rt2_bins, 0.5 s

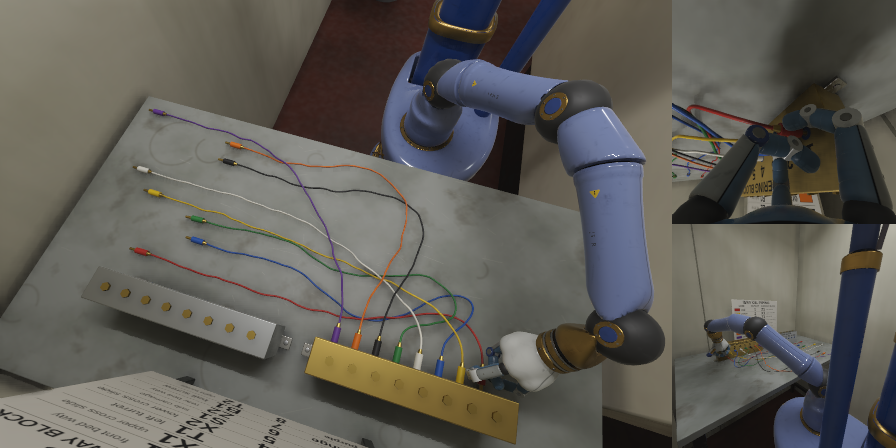R 680 191 44, 37 -28 -89, 93 11 35, 19, tips 0 27 99, 11 1 129, -14 2 129. Base. Camera 706 -96 676, -34 -9 -94, -30 95 2

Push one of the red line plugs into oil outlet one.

0 131 128 128 127 124 130 248 128 128 128 128 128 128 128 128 128 128 128 128
